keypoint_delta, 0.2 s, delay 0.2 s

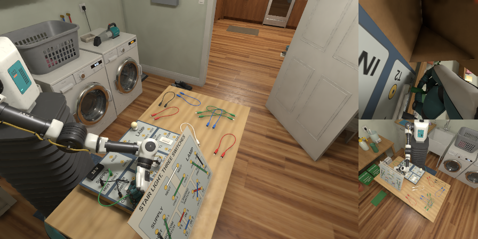R -177 770 359, -68 55 -49, 58 -1 -82, 0, tips 16 36 105, 18 58 109, 7 45 63, -10 43 56, -22 42 51. Base. Camera 830, 2 67 74, 100 -3 0

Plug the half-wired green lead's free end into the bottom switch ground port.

R497514501503500496497501503t505519488i505480486m500499500r499500499l500500500 B500500500
